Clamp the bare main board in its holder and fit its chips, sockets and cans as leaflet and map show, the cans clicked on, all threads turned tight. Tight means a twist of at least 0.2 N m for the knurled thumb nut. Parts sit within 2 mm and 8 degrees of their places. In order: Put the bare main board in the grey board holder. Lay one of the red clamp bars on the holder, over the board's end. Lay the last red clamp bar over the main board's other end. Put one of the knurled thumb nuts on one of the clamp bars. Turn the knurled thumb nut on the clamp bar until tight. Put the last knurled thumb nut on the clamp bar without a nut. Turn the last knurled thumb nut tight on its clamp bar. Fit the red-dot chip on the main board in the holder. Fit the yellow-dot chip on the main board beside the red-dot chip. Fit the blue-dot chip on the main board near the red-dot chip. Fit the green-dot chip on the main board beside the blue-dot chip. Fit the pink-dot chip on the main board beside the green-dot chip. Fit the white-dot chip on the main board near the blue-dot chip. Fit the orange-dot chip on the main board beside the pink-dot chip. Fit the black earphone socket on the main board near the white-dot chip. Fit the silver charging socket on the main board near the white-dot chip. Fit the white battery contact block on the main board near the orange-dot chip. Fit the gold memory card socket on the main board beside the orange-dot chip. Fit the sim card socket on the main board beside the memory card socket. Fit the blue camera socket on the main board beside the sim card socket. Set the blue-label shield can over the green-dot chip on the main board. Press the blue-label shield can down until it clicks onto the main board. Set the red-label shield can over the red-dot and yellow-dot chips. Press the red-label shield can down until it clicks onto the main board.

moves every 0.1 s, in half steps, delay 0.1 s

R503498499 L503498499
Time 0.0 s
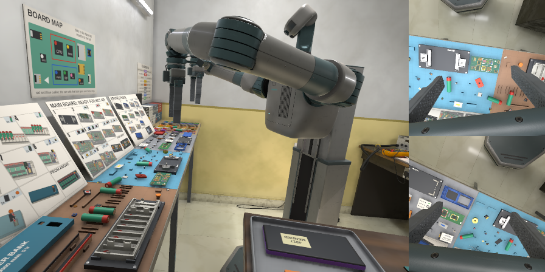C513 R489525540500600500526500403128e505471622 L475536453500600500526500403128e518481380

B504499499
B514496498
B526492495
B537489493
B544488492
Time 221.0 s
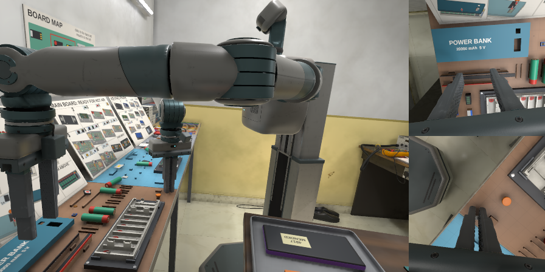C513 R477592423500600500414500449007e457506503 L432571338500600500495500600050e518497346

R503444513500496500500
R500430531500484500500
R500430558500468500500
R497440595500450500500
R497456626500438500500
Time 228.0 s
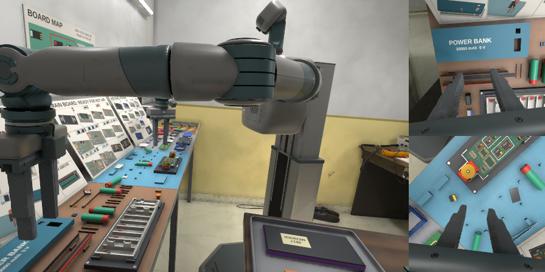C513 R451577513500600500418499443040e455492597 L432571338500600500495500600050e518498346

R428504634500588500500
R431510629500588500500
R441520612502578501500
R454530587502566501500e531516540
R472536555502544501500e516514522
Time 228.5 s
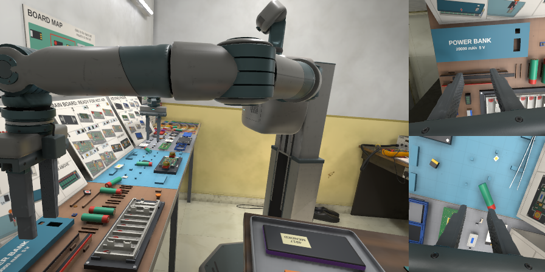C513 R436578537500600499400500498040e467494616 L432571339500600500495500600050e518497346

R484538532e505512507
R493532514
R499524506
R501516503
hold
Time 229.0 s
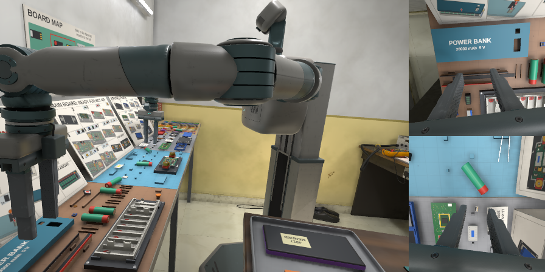C513 R432585545500600500401500517040e469496619 L432571338500600500495500600050e518498346

R502504501
hold
hold
hold
R502502501500500500470
R503506499
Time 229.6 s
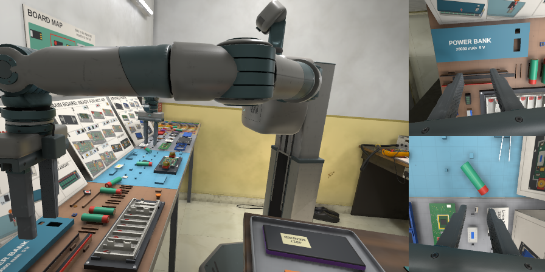C513 R432586545500600500401500517040e469496619 L432571339500600500495500600050e518498346

R503510499
R503512499
R503514499
R501516498
R501516498
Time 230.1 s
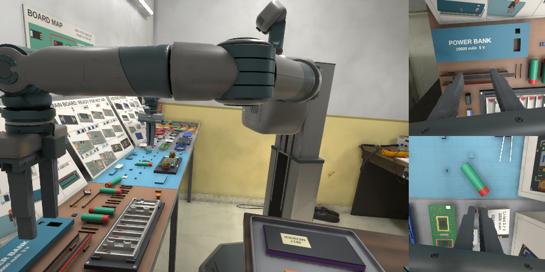C513 R432588545500600500401500517010e469497618 L432571338500600500495500600050e518498346

R501516498500498500500
R503512499
R503510499
R502508501
hold
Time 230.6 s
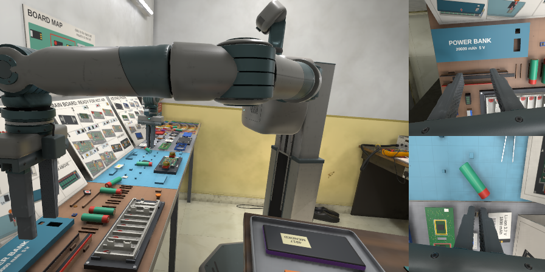C513 R432591544500600500401500516010e468499617 L432571338500600500495500600050e518498346

hold
R502500501
hold
hold
R502498501500500500490
hold
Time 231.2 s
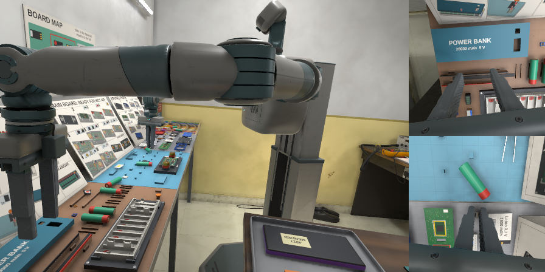C513 R432592544500600500401500516010e468499617 L432571338500600500495500600050e518498346

hold
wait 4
R503494499
R503486499
R503476499
R502464501
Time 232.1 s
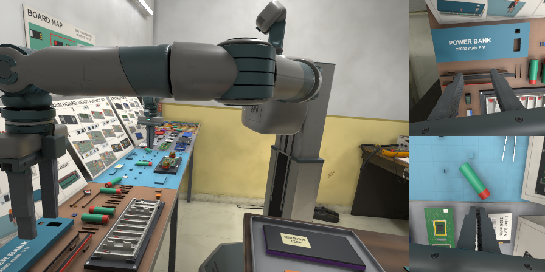C513 R432592544500600500401500516005e468499617 L432571338500600500495500600050e518498346

R500450504
R497438519
R489432548
R483440579
R476474605e551490555
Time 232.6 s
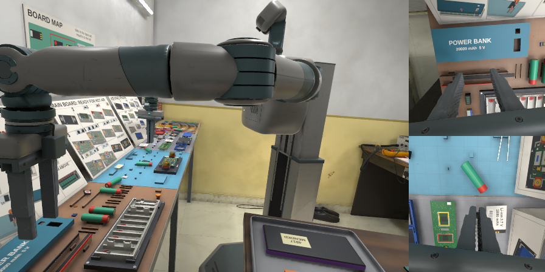C513 R432584545500600500401500516005e470495620 L432571338500600500495500600050e518498346

R476512609e547502548
R482546585e531512531
R488560555
R494558526
R499546511
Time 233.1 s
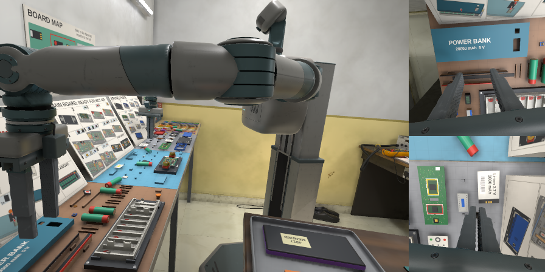C513 R427584563500600500401500516005e478495628 L432571339500600500495500600050e518498346

R503534504
R502524501
R502516501
hold
R502504501
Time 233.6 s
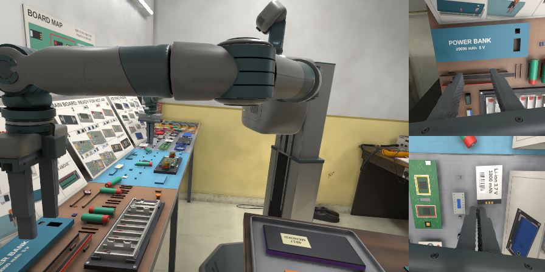C513 R427591565500600500401500516005e478498628 L432571339500600500495500600050e518498346

hold
R503500499
R503498499499500502510
R503498499499500502508
hold
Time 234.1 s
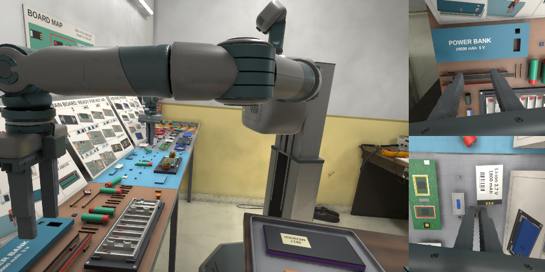C513 R427592565500600500401500516010e478499628 L432571339500600500495500600050e518498346

hold
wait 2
R501498503
R502498505
R504498511499500497500
R504496513
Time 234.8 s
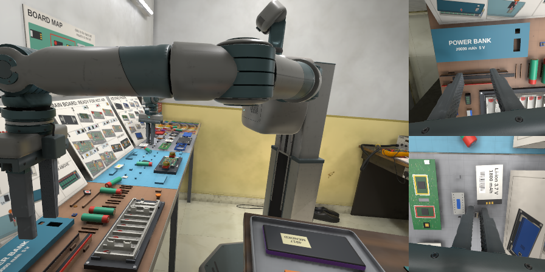C513 R427592565499600500401499516013e478499629 L432571339500600500495500600050e518498346

R504496515
R503496513
R504496511
R502498501
hold
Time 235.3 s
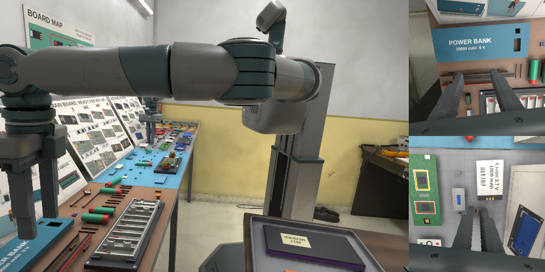C513 R427592567501600499401501516013e479499630 L432571338500600500495500600050e518498346

hold
hold
hold
hold
R502498501502500501487
hold
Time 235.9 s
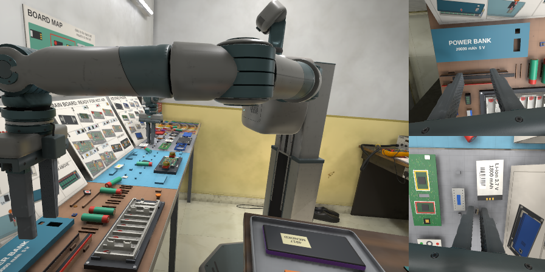C513 R427592567501600499401501516013e479499629 L432571339500600500495500600050e518498346

hold
R503498499500502500500
hold
hold
hold
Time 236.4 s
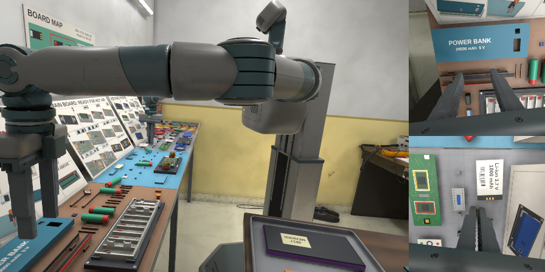C513 R427592567501600500401500516005e479499629 L432571339500600500495500600050e518498346

R502494501
R502484501501500503500
R503468499
R504452497
R513436484
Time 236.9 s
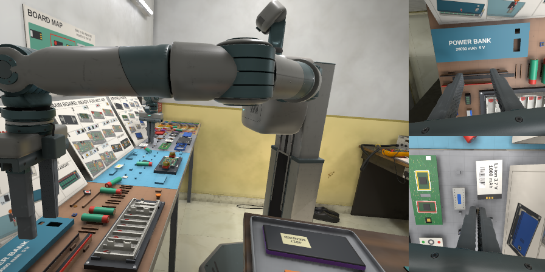C513 R427590567500600500401500517005e480498630 L432571339500600500495500600050e518498346

R524428465
R542434434501512498500
R561448405501528498500e463478466
R576468381501548498500e447484446
R583482372500566500500
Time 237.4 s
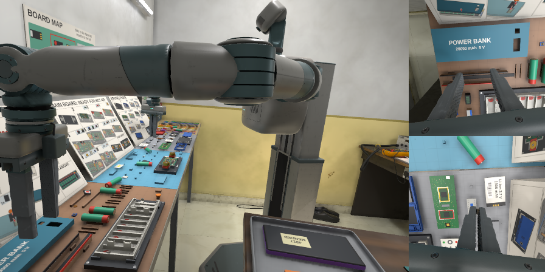C513 R434578557500600501403499524005e478494629 L432571339500600500495500600050e518497346

R586492366500578500500
R588496365498584499500
R588496365498586499500
R588498365498588499500e424508392
R588500365498588499500e424508379
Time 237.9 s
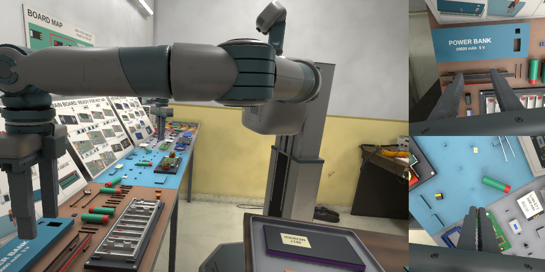C513 R448577533500600501424499565005e466494615 L432571338500600500495500600050e518498346

R586500364498588499500e426508366
R586502364498588499500e431512362
R587504367498586499500
R577512382498580499500
R564522405498568499500
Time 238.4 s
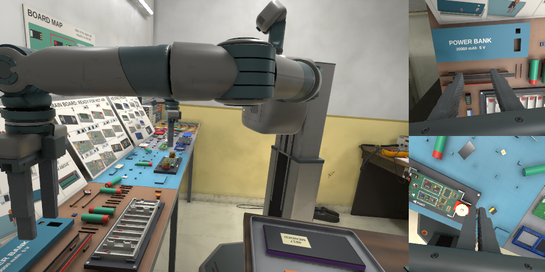C513 R466577505500600501477499597005e452495590 L432571338500600500495500600050e518498346

R544530435498548499500
R529534461
R516532481
R508526493499504502500
R503518499
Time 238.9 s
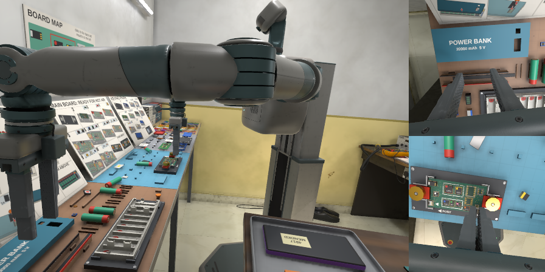C513 R473582494501600501503499600005e448501574 L432571338500600500495500600050e518498346

R502512501
hold
hold
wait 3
R501500503
R501502503
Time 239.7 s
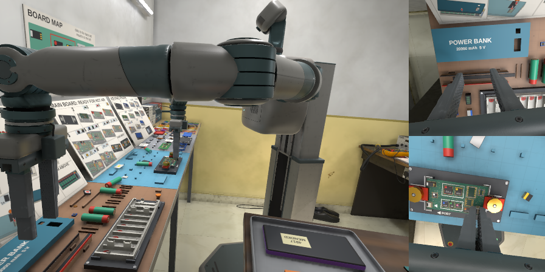C513 R474585493500600500503500600005e448504573 L432571338500600500495500600050e518498346

R501504503
R501506503
hold
hold
R501498503
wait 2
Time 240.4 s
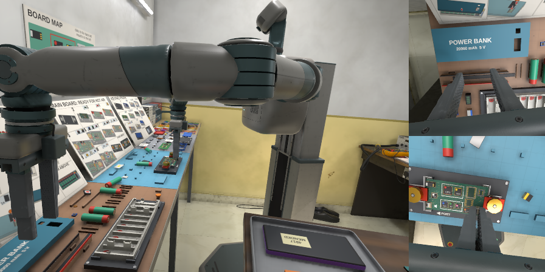C513 R473586494500600501503499600005e448504573 L432571338500600500495500600050e518498346

hold
hold
hold
R502502501
R502504501
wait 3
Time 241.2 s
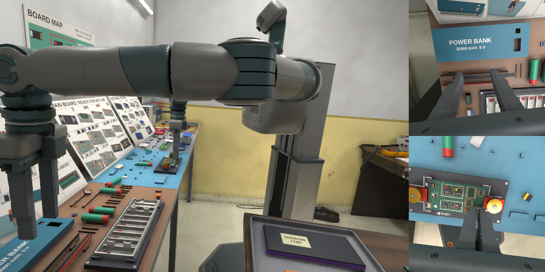C513 R473586494500600501503499600005e448504573 L432571338500600500495500600050e518497346

R504504502497500501500
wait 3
R504506502
R504508502
hold
hold
R501498503500500500500
hold
hold
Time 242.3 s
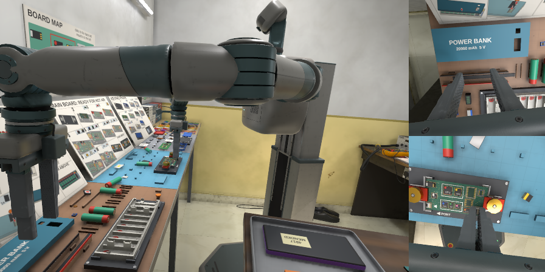C513 R473586494499600500503500600005e448504573 L432571338500600500495500600050e518498346

hold
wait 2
R504502502
R504504502499500497500
hold
hold
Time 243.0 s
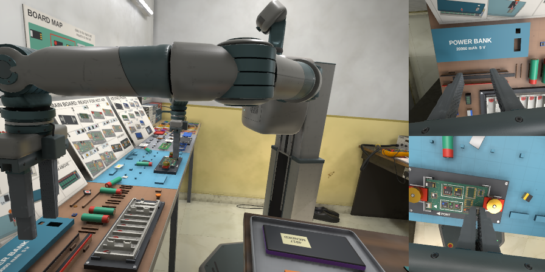C513 R473586494499600500503500600005e448504573 L432571338500600500495500600050e518497346

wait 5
R504506502
hold
R504508502
hold
hold
R501498503500500500500
hold
hold
hold
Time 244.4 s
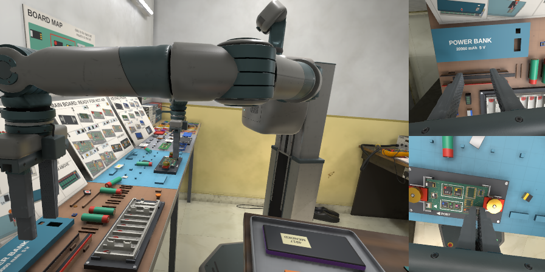C513 R473586494500600500503500600005e448504573 L432571338500600500495500600050e518498346

hold
hold
R502500501500500500510
R502500501500500500504
hold
hold
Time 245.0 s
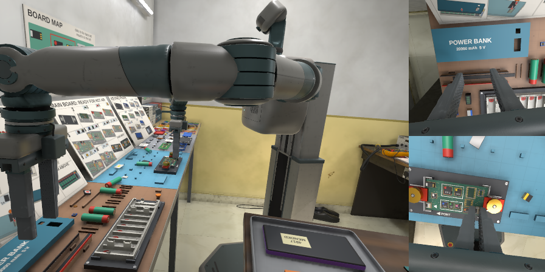C513 R473586494500600500503500600008e448504573 L432571338500600500495500600050e518498346

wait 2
R501490503
R500478504498500499500
R499464515
R495456531
R488458559500508500500
R478464588500514500539
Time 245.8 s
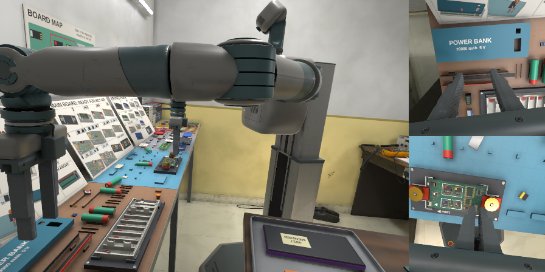C513 R473582495500600500503500600008e448502575 L432571338500600500495500600050e518498346

R470476617500524500500e546478631
R465486639500532500500e564482653
R462494651500536500500e580486666
R461498657500538500500e593492661
R462498660500540500500e605494656
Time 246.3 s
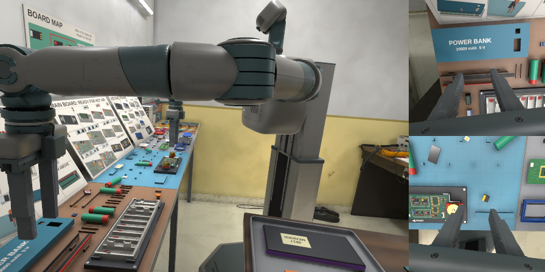C513 R467577516500600499518501598047e457497600 L432571338500600500495500600050e518497346

R464498661500540500500
R473498661502540501500
R481498663502540501500
R491498664502538501500
R500500664502540501500e638498603
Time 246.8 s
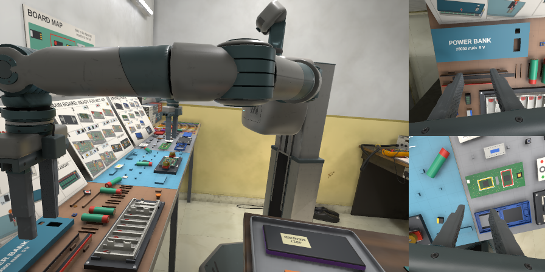C513 R460577543500600499541501591047e479497629 L432571338500600500495500600050e518498346

R512500663502538501500e646496596
R519500662502540501500
R523498662500540500500
R523498662501540498500
R523498662501540498500
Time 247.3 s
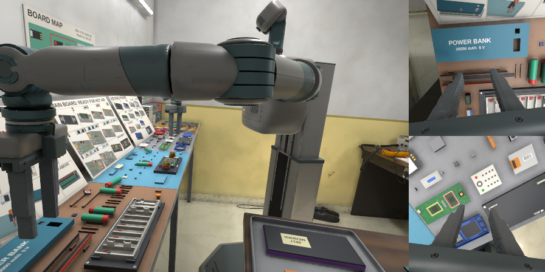C513 R461577578499600499565501576047e508497649 L432571339500600500495500600050e518498346

R523498662503538499500
R525498663502538501500
R525498663502538501500e617502521
R525498663502540501500e607504514
R526498661502540501500e595508508
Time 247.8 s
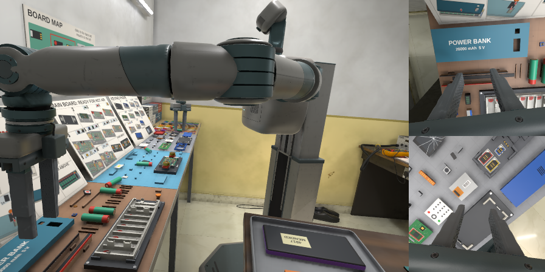C513 R465577609500600499583501556047e535497657 L432571339500600500495500600050e517498346

R524498660502540501500e582506506
R524498660502540501500e566504502
R526500661503540499500e554506500
R526500661503538499500
R524502660502538501500
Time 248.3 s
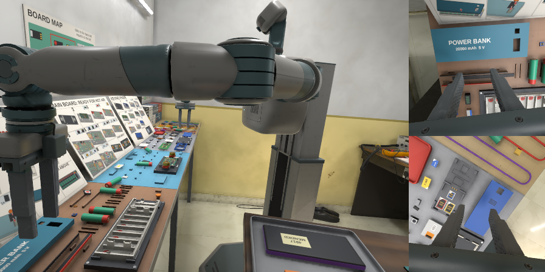C513 R469577640500600499595501532047e552498658 L432571339500600500495500600050e517498346

R524508658502538501500
R521516636502534501500
R517528607502530501500e496504500
R512534569
R507536539
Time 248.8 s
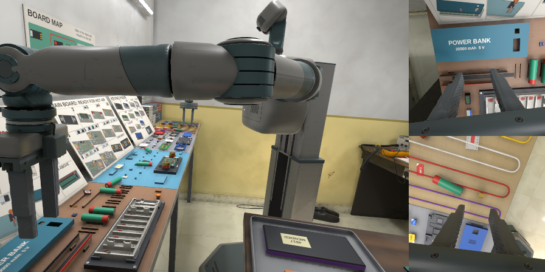C513 R472579668500600499600500509047e556497658 L432571339500600500495500600050e517498346

R503532517
R504524506503502499500
R502516501
R501508498
R501504498
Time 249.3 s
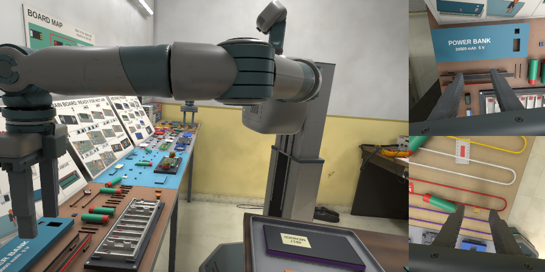C513 R473585674500600500600500504047e555498658 L432571339500600500495500600050e517498346

hold
hold
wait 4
R502496496
hold
hold
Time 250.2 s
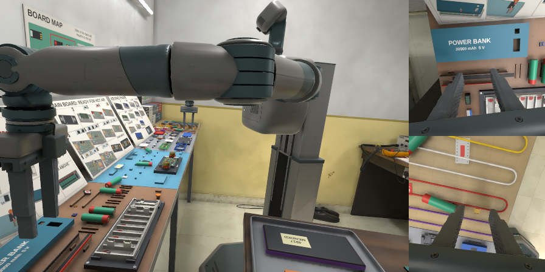C513 R473587674500600500600500504047e554498658 L432571339500600500495500600050e517498346

hold
R503498499500500500472
R504502497
R504506496
R503510495
